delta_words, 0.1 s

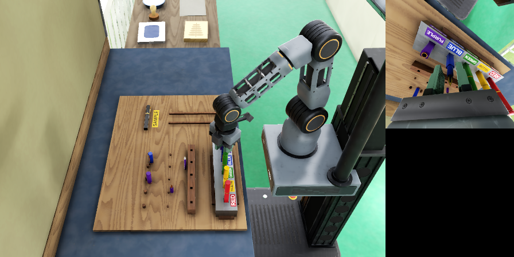R 97 965 811, 0 100 1, 70 0 -72, 27. Base. Camera 1088, -1 73 68, 100 1 0

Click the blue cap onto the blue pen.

R up 13 tipaway 0 B500500500
